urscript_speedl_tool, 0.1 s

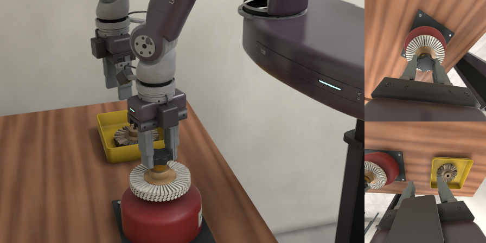R -145 463 1045, 0 100 0, -49 0 87, 58. L -52 511 844, 0 100 0, 84 0 54, 40. Base. Camera 674, -1 46 89, 100 2 0

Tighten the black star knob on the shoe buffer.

speedl(in_tool([0.000, 0.000, 0.000, 0.00, 0.00, 0.00]), a=5) # right
rq_move(96) # right
speedl(in_tool([0.000, 0.000, 0.000, 0.00, 0.00, 1.64]), a=5) # left
rq_move(174) # left
set_base([0.000, 0.000, 0.00])
